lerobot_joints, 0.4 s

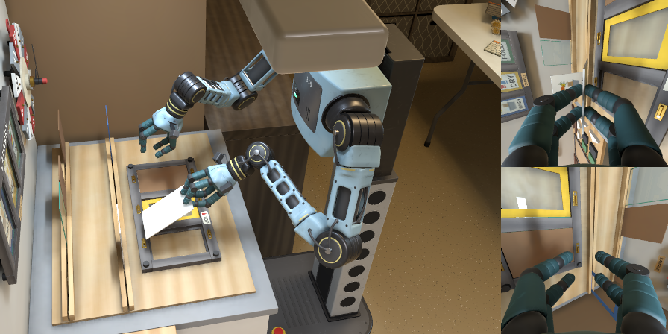R joints 27 17 -34 115 12 -101 39, 517 -116 156, 52 0 -85, 85 0 52, 30, tips 19 -23 131, 19 23 131, -19 23 131, -19 -23 131. L joints 9 32 -54 134 -25 -83 60, 446 99 148, 86 1 -51, -51 -1 -86, 0, tips 19 6 131, 19 -7 131, -19 -8 130, -19 6 131. Torso joints 708. Base. Camera 628 1214 1233, -22 -72 -65, -97 24 6
{"right_j1.pos": 27.3, "right_j2.pos": 17.3, "right_j3.pos": -34.1, "right_j4.pos": 115.3, "right_j5.pos": 12.2, "right_j6.pos": -101.5, "right_j7.pos": 38.6, "right_grip.pos": 27, "right_thumb_x.pos": 18.6, "right_thumb_y.pos": -23.5, "right_thumb_z.pos": 130.9, "right_index_x.pos": 18.6, "right_index_y.pos": 22.6, "right_index_z.pos": 131.2, "right_middle_x.pos": -18.6, "right_middle_y.pos": 23.1, "right_middle_z.pos": 131.0, "right_ring_x.pos": -18.6, "right_ring_y.pos": -22.7, "right_ring_z.pos": 131.3, "left_j1.pos": 9.1, "left_j2.pos": 31.8, "left_j3.pos": -53.5, "left_j4.pos": 134.5, "left_j5.pos": -25.1, "left_j6.pos": -82.5, "left_j7.pos": 60.2, "left_grip.pos": 0, "left_thumb_x.pos": 18.6, "left_thumb_y.pos": 6.0, "left_thumb_z.pos": 130.6, "left_index_x.pos": 18.6, "left_index_y.pos": -7.3, "left_index_z.pos": 130.8, "left_middle_x.pos": -18.6, "left_middle_y.pos": -8.3, "left_middle_z.pos": 130.4, "left_ring_x.pos": -18.6, "left_ring_y.pos": 6.0, "left_ring_z.pos": 130.9, "t1.pos": 708.1, "forward.pos": 0.0, "left.pos": 0.0, "turn_left.pos": 0.0}

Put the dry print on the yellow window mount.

{"right_j1.pos": 33.9, "right_j2.pos": 21.0, "right_j3.pos": -26.0, "right_j4.pos": 109.7, "right_j5.pos": 18.5, "right_j6.pos": -99.1, "right_j7.pos": 31.0, "right_grip.pos": 27, "right_thumb_x.pos": 18.6, "right_thumb_y.pos": -24.1, "right_thumb_z.pos": 130.8, "right_index_x.pos": 18.6, "right_index_y.pos": 23.4, "right_index_z.pos": 130.7, "right_middle_x.pos": -18.6, "right_middle_y.pos": 23.0, "right_middle_z.pos": 130.5, "right_ring_x.pos": -18.6, "right_ring_y.pos": -23.7, "right_ring_z.pos": 130.8, "left_j1.pos": 9.8, "left_j2.pos": 17.4, "left_j3.pos": -66.6, "left_j4.pos": 122.1, "left_j5.pos": -41.0, "left_j6.pos": -84.5, "left_j7.pos": 65.0, "left_grip.pos": 0, "left_thumb_x.pos": 18.6, "left_thumb_y.pos": -3.8, "left_thumb_z.pos": 125.7, "left_index_x.pos": 18.6, "left_index_y.pos": 7.6, "left_index_z.pos": 123.8, "left_middle_x.pos": -18.6, "left_middle_y.pos": 0.2, "left_middle_z.pos": 126.9, "left_ring_x.pos": -18.6, "left_ring_y.pos": -3.9, "left_ring_z.pos": 126.6, "t1.pos": 708.3, "forward.pos": 0.0, "left.pos": 0.0, "turn_left.pos": 0.0}
